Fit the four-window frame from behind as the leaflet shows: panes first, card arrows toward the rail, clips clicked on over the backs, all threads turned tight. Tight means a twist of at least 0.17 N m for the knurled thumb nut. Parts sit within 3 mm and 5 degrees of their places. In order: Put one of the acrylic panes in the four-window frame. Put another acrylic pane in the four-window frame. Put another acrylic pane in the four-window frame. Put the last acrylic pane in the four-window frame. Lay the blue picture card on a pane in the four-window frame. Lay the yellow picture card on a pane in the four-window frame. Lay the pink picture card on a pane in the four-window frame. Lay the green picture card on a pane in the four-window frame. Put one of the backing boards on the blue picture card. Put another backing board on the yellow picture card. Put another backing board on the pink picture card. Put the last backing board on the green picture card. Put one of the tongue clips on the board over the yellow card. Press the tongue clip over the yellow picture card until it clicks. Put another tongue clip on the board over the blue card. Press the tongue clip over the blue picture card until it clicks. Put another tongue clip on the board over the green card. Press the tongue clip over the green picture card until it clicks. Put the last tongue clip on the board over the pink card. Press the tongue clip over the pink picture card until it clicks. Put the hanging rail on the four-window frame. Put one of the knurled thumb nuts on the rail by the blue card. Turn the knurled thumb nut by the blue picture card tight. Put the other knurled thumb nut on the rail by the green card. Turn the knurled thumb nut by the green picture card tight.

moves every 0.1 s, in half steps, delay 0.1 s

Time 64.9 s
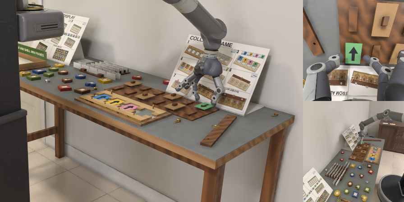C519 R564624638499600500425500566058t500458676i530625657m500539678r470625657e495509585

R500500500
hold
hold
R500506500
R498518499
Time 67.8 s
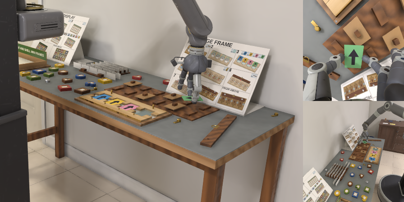C519 R547620631501600500496500600051t500462676i530610668m500536678r470610668e490484591

R430498466501598503500
R428500465499600502500
R428500465499602502500
R427500467499602502500
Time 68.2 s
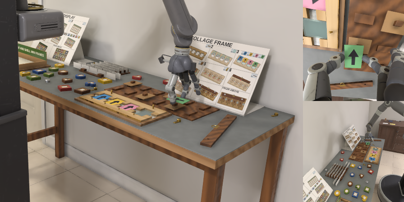C519 R530620622501600500574499568051t500462676i530610668m500536678r470610668e481469598

R426500465499602502500
R428500465499602502500
R428500465499602502500
R428500465499602502500
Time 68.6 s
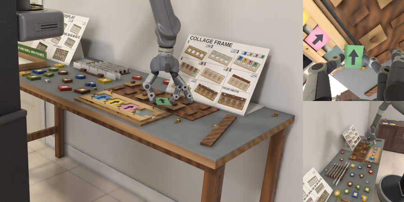C519 R516620616500600500600500505051t500462676i530610668m500536678r470610668e475463602

R430506466499598502500
R437514470500588500500
R458530481500558500500
R482540491499526502500
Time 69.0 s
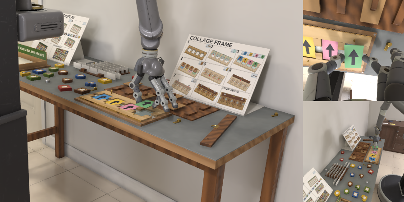C519 R501622609500600500579500439051t500462676i530610668m500536678r470610668e471459605

R495530497500508500500
R500512500
hold
hold
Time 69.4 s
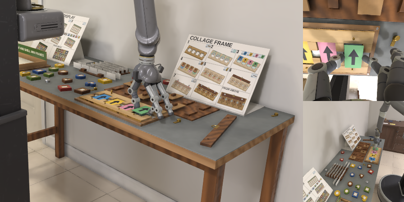C519 R500628608500600500575500433051t500462676i530610668m500536678r470610668e474463605

hold
hold
R499504502
R501508503
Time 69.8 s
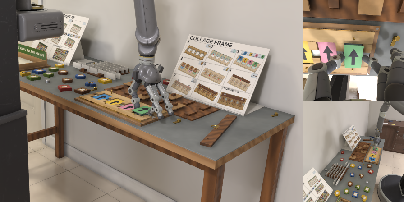C519 R500628608500600500575500434051t500462676i530610668m500536678r470610668e474463605

R501508503
R499504502
R498502499
R500502500
